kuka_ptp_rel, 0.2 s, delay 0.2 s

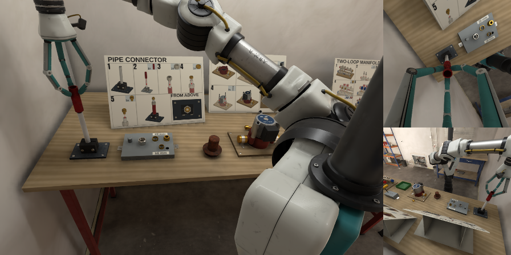R joints 122 -6 -115 31 -53 100 42, 663 99 249, -2 1 -100, -99 13 2, 21, tips 0 -16 200, 15 9 199, -14 9 199. Torso joints 273. Camera 52 263 547, 52 -61 -60, -72 -69 9

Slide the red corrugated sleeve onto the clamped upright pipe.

PTP_REL {A1 -1.22, A2 1.05, A3 -0.03, A4 2.80, A5 -0.81, A6 -2.37, A7 1.17}
GRIP(6.1)
